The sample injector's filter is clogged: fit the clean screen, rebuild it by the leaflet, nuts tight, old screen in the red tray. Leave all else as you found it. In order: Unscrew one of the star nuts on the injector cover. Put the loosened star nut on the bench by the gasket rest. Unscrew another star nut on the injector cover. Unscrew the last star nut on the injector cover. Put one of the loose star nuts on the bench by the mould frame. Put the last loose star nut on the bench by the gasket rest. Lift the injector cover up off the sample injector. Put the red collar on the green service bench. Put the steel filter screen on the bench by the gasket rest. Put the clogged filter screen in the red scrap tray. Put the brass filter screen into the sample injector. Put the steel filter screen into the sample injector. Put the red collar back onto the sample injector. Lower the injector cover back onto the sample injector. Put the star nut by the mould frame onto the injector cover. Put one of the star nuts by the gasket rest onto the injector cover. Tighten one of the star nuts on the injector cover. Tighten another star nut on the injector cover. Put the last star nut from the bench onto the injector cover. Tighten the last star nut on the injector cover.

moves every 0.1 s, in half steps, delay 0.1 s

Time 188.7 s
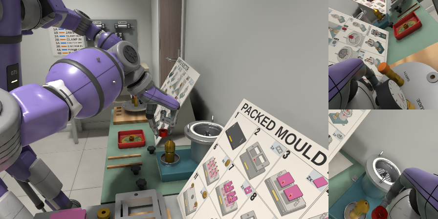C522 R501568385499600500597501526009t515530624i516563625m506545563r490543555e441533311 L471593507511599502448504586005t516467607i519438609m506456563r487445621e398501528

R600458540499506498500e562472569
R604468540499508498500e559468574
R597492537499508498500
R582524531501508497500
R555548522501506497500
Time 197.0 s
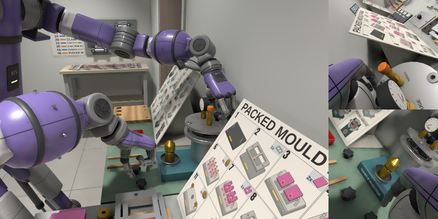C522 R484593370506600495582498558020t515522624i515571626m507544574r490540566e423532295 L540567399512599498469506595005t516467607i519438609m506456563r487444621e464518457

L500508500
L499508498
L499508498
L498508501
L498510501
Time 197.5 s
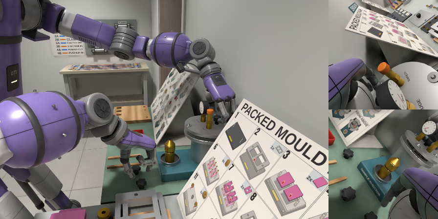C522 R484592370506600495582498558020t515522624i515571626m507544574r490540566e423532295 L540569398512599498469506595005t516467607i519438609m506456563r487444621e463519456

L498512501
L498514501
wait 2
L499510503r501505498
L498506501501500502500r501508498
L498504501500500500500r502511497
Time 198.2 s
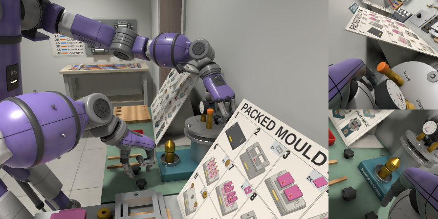C522 R483593370506600495582498558020t515522624i515571626m507544574r490540566e423532295 L540570398513599497469507595005t516467606i519438609m506456563r487445621e463519456

L499500503r501509498
L501498502r501502500
L504498500500498500500r499494503
Lr499491502
L503494501r497488503
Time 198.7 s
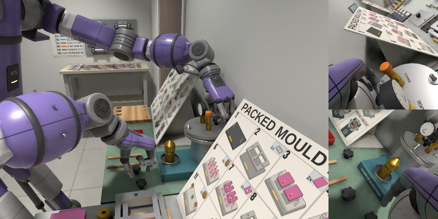C522 R484592370506600495582498558020t515522624i515571626m507544574r490540566e423532295 L539570398513599497469507595005t516467606i519439608m506456563r489455618e463520457

L501494502500500500500r497488503
Lr497486504
L501496502r498487504
L498494501r500491504
hold
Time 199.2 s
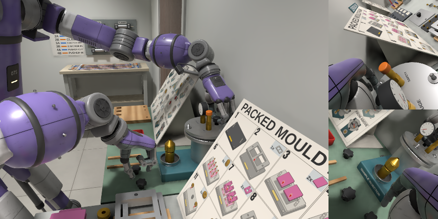C522 R484592370506600495582498558020t515522624i515571626m507544574r490540566e423532295 L539570399514599498469507595005t516467607i519438609m506456563r486442620e463520457

hold
L499498498
L499498496
hold
L501496497
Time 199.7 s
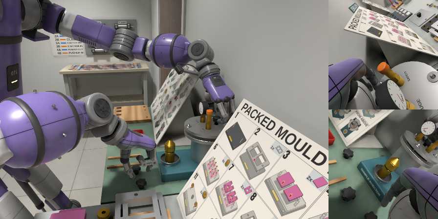C522 R484593370506600495582498558020t515522624i515571626m507544574r490540566e423532295 L539570398514599497468507595005t516467607i519438609m506456563r487441621e463520457

hold
L502496499
hold
hold
L500496500
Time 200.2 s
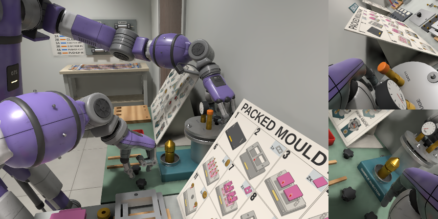C522 R484593370506600495582498558020t515522624i515571626m507544574r490540566e423532295 L540570398514599498469507595005t516467607i519438609m506456563r487441621e463520457

L498496501
hold
hold
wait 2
L500502500
L500504500
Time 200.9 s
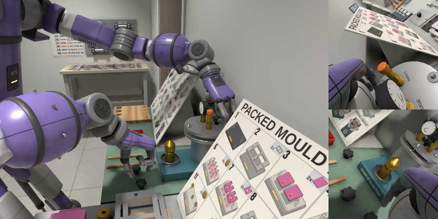C522 R484593370506600495582498558020t515522624i515571626m507544574r490540566e423532295 L540570398514599497469507595005t516467607i519438609m506456563r487441622e463520457

L500506500
L500504500
L500502500
hold
hold
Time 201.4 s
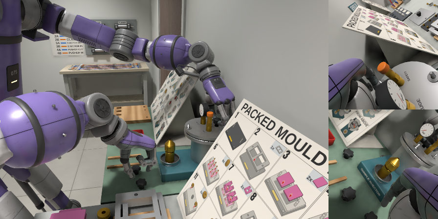C522 R484593370506600495582498558020t515522624i515571626m507544574r490540566e423532295 L540571398514599497469507595005t516467606i519438609m506456563r487441621e463521456

L500502500500500500500t502487493i502514492r500498501
Lt500499500i500501500r500501500
Lt500501500i500499500r499500500
Lt500501500i499499500r500500499
L500502500t500502500i499499500
L500500500t500503500i499498499m500500501r501503498
L500488500t500508500i498493499m500501505r502519476
L500474500t501508499i499493498m500502507r503522462
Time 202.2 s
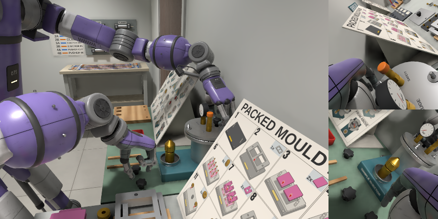C522 R484593370506600495582498558020t515522624i515571626m507544574r490540566e423532295 L540571398514599497469507595010t516471607i518435609m506456563r487441620e463521456

L498456501t501503499i499496499m500501507r502514460e506478517
L498442501i499500500m500500506r501501475
L498428501m500499504r500500487
L497426499i500501500r500498492
L497428499r500499494
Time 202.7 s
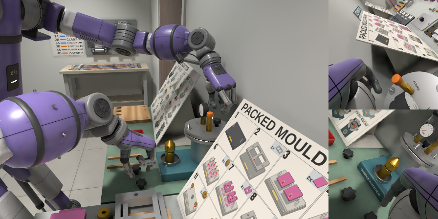C522 R484593370506600495582498558020t515522624i515571626m507544574r490540566e422532295 L539560399514599498468507595018t517476606i517430608m506457573r490461573e464516460

L497442499
L500468500r500499498
L500488500
L500500500
hold
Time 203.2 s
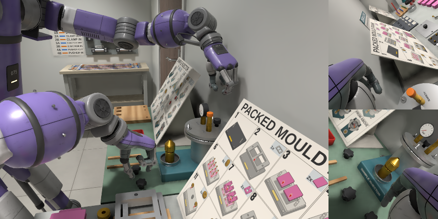C522 R484593370506600495582498558020t515522624i515571626m507544574r490540566e422532295 L539548398514599497469507595017t517476606i517430608m506456574r490460566e465511461

hold
Lt500502504i499497506
Lt501511514i498486515
Lt502524518i498473516
Lt501531512i500470508
Lt498523504
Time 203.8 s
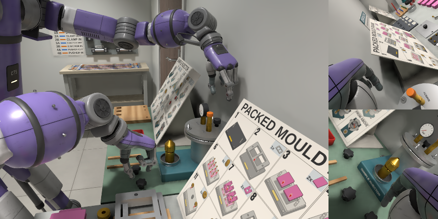C522 R484593370506600495582498558020t515522624i515571626m507544574r490540566e423532295 L539548398514599497469507595046t519493623i514408625m506456574r490460566e465511461

Lt497512499
Lt497505499
hold
L498498501500498500500t499497501i499502501
L487490505503486501500t500490501i500508501
L471482509503472501500t500487501i500511501
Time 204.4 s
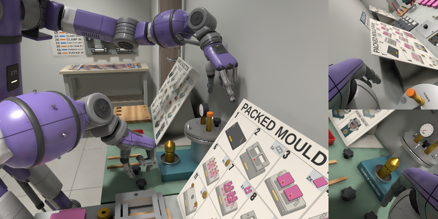C522 R484593370506600495582498558020t515522624i515571626m507544574r490540566e423532295 L539547398514599498467507594069t515510624i515396624m506456574r490460566e465511462

L454486513503464501500t500488500i500513500
L442500515501464504500i500513500
L434514518501462504500i500513500e477512560
L430522519503462503500t500498498i500514500
L429530520503462503500t500492499i500512500
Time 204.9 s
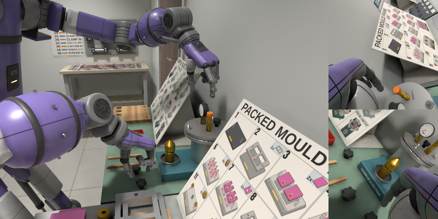C522 R484593370506600495582498558020t515522624i515571626m507544574r490540566e422532295 L525547403512599505439504579044t515496624i515418625m506456574r490460566e461513476

L426536519501462504500t500488500i500505500
L426544519502462506500t500488500i500504500
L427550521504462505500t500490500
L429560520503464503500t501491499i501512498m500500499r500500499
L430568519503464503500t500501500i500501500m500500501r499500500
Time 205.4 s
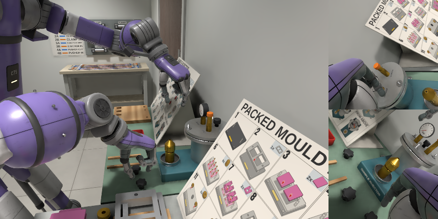C522 R484593370506600495582498558020t515522624i515571626m507544574r490540566e422532295 L506558409507599510416500554023t515481624i515428625m506456574r490460566e454521485

L432578519503462503500t500501500i500499500m500500501r499500500
L440586516503464503500t499500501i499495501r500500501e471548498
L451596512503468503500
L463596509501474504500t500498500
L477588506501480502500
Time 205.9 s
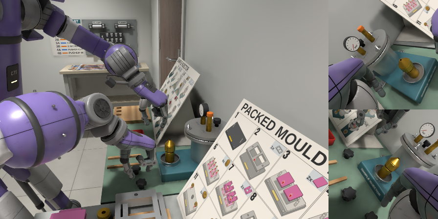C522 R484593370506600495582498558020t515522624i515571626m507544574r490540566e423532295 L490580413501599514403498525021t515479625i515428625m506456574r490460566e446534486

L489574504503486501500
L496544501503492501500
hold
hold
hold
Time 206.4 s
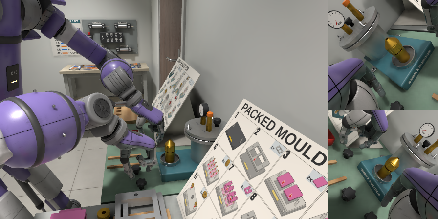C522 R484592370506600495582498558020t515522624i515571626m507544574r490540566e423532295 L488593414499599515401496517021t515478624i515428625m506456574r490460567e441541483

R500508500500514500500 L500508500500512500500
R500518500500526500500 L500518500500524500500e497488520
R499528503500528500500 L499528503500528500500e495488521
R500532500499522498500 L501530502497522499500
R500532500499512498500 L500532500498512501500
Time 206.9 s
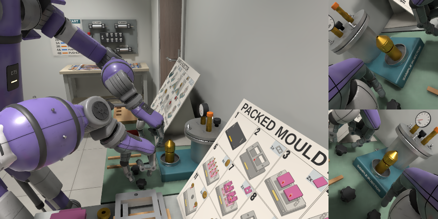C522 R484597370505600494590498544020t515522624i515571626m507544574r490540566e421536297 L488597414501599515405496531021t515478624i515428625m506456574r490460567e440540486

R500528500 L499528498
R500516500 L499516498500502500500
hold
R500500500
hold
Rt500502500i500495499 Lt500498500i500502500
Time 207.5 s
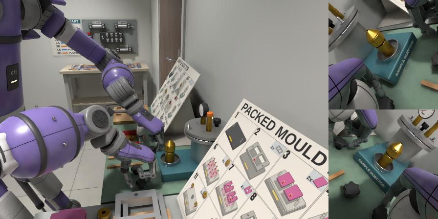C522 R484601370505600494591498541020t515522624i515571626m507544574r490540566e420540300 L488601414501599514406496535021t515478624i515428625m506456574r490460567e439541487

Rt500505500i500493499 Lt500496500i500505500
Ri500494500 Lt500496500
Rt500504500i500496500 Lt500496500i500505500
Rt500505499i501495499m500500499r500500499 Lt500496500i500505500
Rt501511497i502489496m500500497r500500497 Lt500500499i500501500
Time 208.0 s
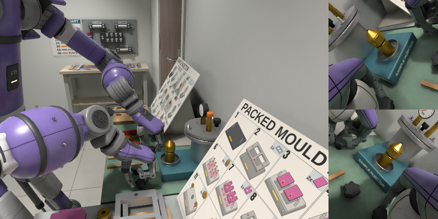C522 R484601370505600494591498541015t515525625i515566626m507544574r490540566e420540300 L488601414501599514406496535015t515474624i515433626m506456574r490460567e439541487

Rt502516495i503484494 Lt501494499i501507498m500500499r500500498
Ri502485495m500500497r500500497 Lt501487497i502513496m500500497r500500497
Rt501517496i502485496m500500497r500500497 Lt501483496i502516495r500500497
Rm500500497r500500497 Lm500500497r500500497
R500500500m500500497r500500497 Lt501483495i502515495m500500497r500500497
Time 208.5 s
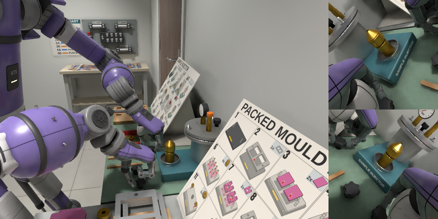C522 R484601370505600494591498541011t515527624i515564625m507544570r490540561e420540300 L488601414501599514406496535011t515473624i515436625m506456572r490460563e439541487

R500494500m500500497r500501497 L501494502t501486496i502512496m500500497r500500497
R502484499 L501482502t501491498i501507498m500500497r500500497
R504460500t503512496i502488496m500500497r500501498e515480490 L502456499t501493499i501506499m500500497r500499497
R510438503500496500500t502509497i501490497m500500497r500501498e524472489 L506430498m500500497r500499497
R526420507500494500500 L516408498500504500500m500500497
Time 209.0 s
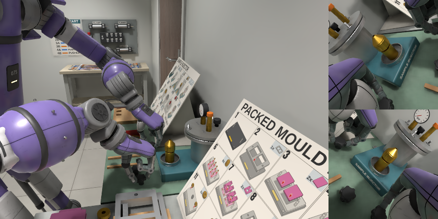C522 R484595370505600494591498541011t515528624i516564625m507544565r490541557e421538299 L488595414502599514406496535012t516473624i515435625m507456567r490459559e440540487

R545414513501490502500t501511497m500501498r500501499 L527396498500506500500t500491498i501509498m500500497r500499498e534452506
R560412518501490502500t501509498i501493498r500501499 L542394497500506500500t500490497i502511497m500499498e540446500
R569414519498490501500t501506499i501495499 L555396499500508500500t500491498i501509498m500499498r500499499e542444493
R574418522500488500500 L569406496501508502500t500493498i501507498e542446487
R579422522500488500500m500500501r500500501 L577412495500510500500
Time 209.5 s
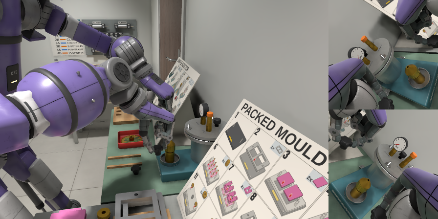C522 R498574374505600494587498549012t515527624i515564625m507545563r490543556e433530300 L498569413503599514408497540012t516472624i515435625m507455563r490458556e448528488

R581428523500488500500t501507499i501493498 L590422495500510500500m500500501
R584434524500490500500t501508499i501492498 L596434494500510500500t500492498
R586438526500490500500 L602450494500510500500t500490498i501509498
R588444525500488500500t501510497i501490497r500500499 L605468495499512498500t500488497i501511497m500500499
R593454525501486497500t501512497i501488497m500500499 L602502494499514498500t500487496i502513496
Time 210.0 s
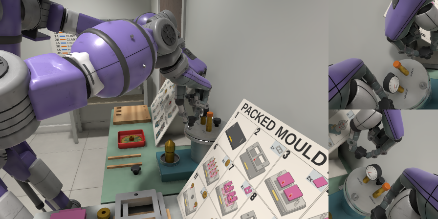C522 R519556380505600494582499558012t516528624i515564625m507545563r490543557e449522311 L522552411503599514413496548012t515472624i515435625m507455564r490457556e458516480

R598468528501486497500t501513496i502487496 L592534496499514498500t501486496i503515496r500499500
R589506527499486498500t501514496i502485495 L559558497t501484495i503516495
R574540522499486498500t502516495i503484494 L526560501501504497500e498516484
R543560512i503484495 L504542500
R516558503501496497500 Lt501487497i502513496
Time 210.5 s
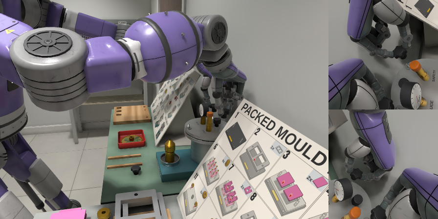C522 R541556386506600495573499568011t516528624i515563625m507545563r490543556e461517328 L538561411504599514417496555011t515472624i516436625m507455562r490457556e462516469

R501540497 L497504499t500492498i500508498
Lt500494499i500506498
Lm500500501
R500502500
Lr500501500
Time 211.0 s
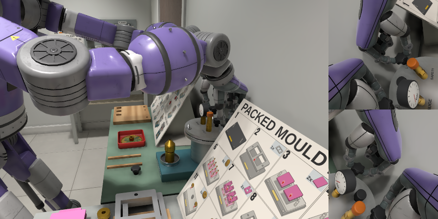C522 R542562386507600496573498569010t516529624i516564625m507545563r490543556e460520331 L538562411505599514417496555012t515473624i515435625m507455563r490457556e462516469

R504504499 L499504498
R506506498 L499508496
R506508500 L501512497
R503508501 L502512499
R500508500 L500508500
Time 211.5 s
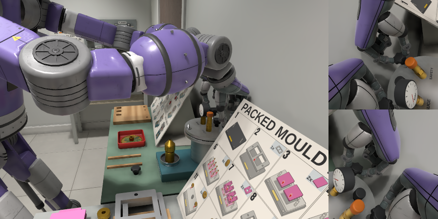C522 R543563386507600496573498568011t516529624i516564625m507545563r490543556e461520332 L538564410505599514417497555012t515473624i515436625m507455563r490457556e462517469

Lt501490497i501507498
Lt502489497i502509498
Lt502487496i502511497r500499500
Lt502485496i502513496m500500499
L501500502t503483496i502515496
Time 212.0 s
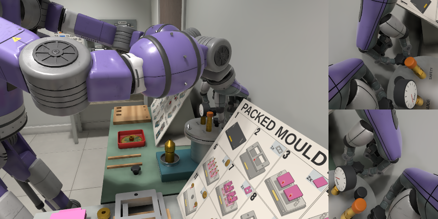C522 R543564386507600496573498568011t516529624i516564625m507545563r490543556e460521332 L538564410505599514417497555012t515472624i516436625m507455563r490457556e462517469

L500496500
L498496501
L496496500t501484495i502515495
L496498500t500490497i501511497
L497500499t500494498i501506498
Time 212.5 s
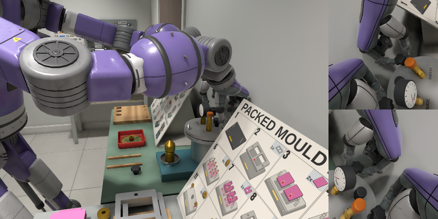C522 R543564386507600496573498568011t516529624i516564625m507545563r490543556e461521332 L538563410505599514417496555011t516471624i516436625m507455562r490457556e462517469

L500506500i501506498m500500501
L500510500
L500508500r500501500
hold
hold
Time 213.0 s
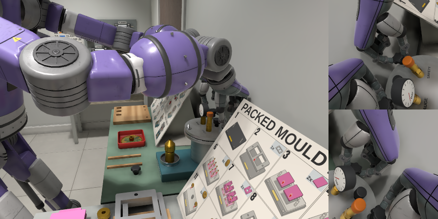C522 R543564386507600496573498568011t516529624i516564625m507545563r490543556e461521332 L537564410505599514417496555012t516472624i516435625m507455563r490457556e462518469

R500504500 L500504500
R500506500 L500506500
R500508500 L500508500
R501506502500502500500 L500506500500502500500
R500504500500514500500 L500504500500514500500
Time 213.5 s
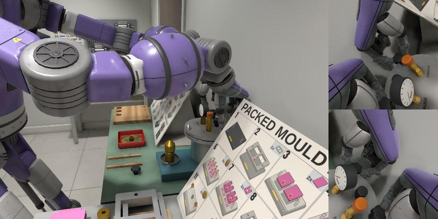C522 R543565386507600496573498568010t516529624i516564625m507545563r490543556e460521332 L537565410505599514417496555012t516472624i516435625m507455563r490457556e461518469

R500504500500528500500 L500504500498526501500
R502504499500538500500e499500498 L500504500498532501500
R503504501500538500500 L497502499500532500500t501493499i501509498
R502504499500538500500 L499502498500532500500t501491498i501511497
R500504500500536500500 L500502500500534500500t502489498i502513497
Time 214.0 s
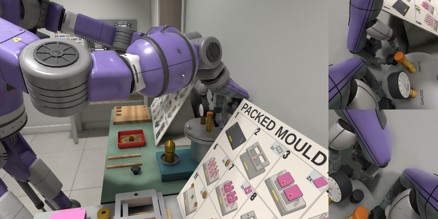C522 R543565386505600494588498547011t515528624i516563625m507545563r490543556e460521332 L537566410508599512432496573012t515471624i515434625m507455563r490457556e461518470

R500504500500522500500 L500502500498534501500t502487497i502514496r500499500
R502504499500510500500 L499502498498532501500t502486496i502516495m500500499
L499504498500520500500t502485496i503516495
hold
hold
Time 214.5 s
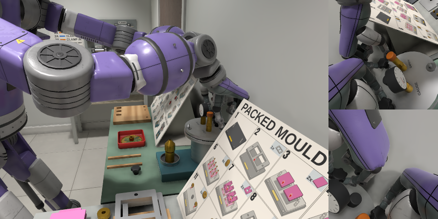C522 R543565386504600493594498534011t515528624i516563625m507545563r490543556e460522333 L537566410511599510451496587011t515471624i515435625m507455562r490457556e462517469

Rt503512497i501489496 Lt502488497i502512497
Rt501504499i500496499 Lt501496499i500504499
Rt500499500i500501500 Lt500501500i500499500
Rt500499500i500501500 Lt500501500i500499500
Rt500499500i500502500 Lt500501500i500498500
Rt500498500i500502500 Lt501502500i500498500
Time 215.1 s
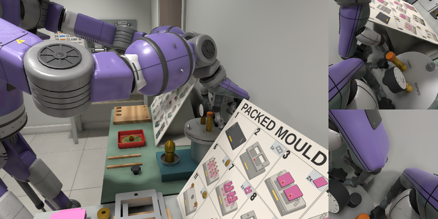C522 R543565386504600493594498534014t514526624i516564625m507545563r490543556e460522333 L537566410511599510452496587014t514474624i515434625m507455562r490457556e462517469

Rt500495500i500506500m500499502r500499502 Lt501504500i500496500
Rt501495500i500506500m500499506r500499505
Rm500498507r500499505
Rt501500500m499499507r500499506 Li500498500m500501505r500502504
R497500497500496500500i499501500m499500506r500499505 L500500500500498500500m500501506r500503506
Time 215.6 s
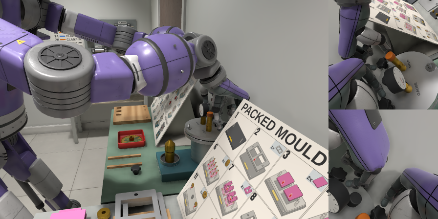C522 R543566386504600493594498534021t515521624i516571625m507543569r490542561e460522333 L537566410511599510451496587020t515478624i515430625m507455562r490457556e462517469

R489504481496484500500r500499504 L500500500500484500500m500500506r500503507
R480506463491472499500 L500500500500468500500m499500506r500501505
R467506457490474497500r500500501 L502500499500460500500m499500506r500500504
R460502466493482498500r500500501 L499500498498460501500m500500502
R457502494507486508500 L483502500492462503500m500500502e493506522
